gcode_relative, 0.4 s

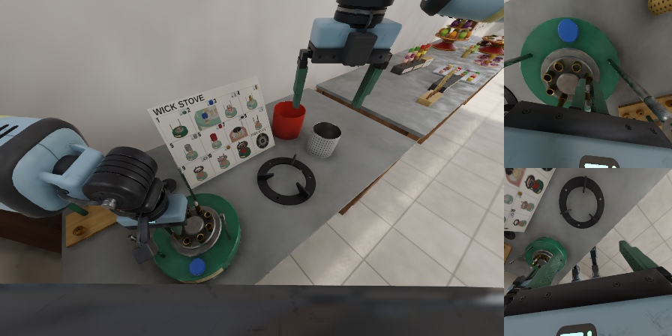R 499 -146 373, 0 0 -100, 0 -100 0, 110. L 327 190 138, 0 2 -100, -10 100 2, 11. Base. Camera 183 1 544, 64 0 -77, 1 -100 0

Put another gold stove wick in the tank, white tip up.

T2 G91 G1 X0.0 Y-0.8 Z-2.6 A0.0 B0.0 C0.0 S25.7
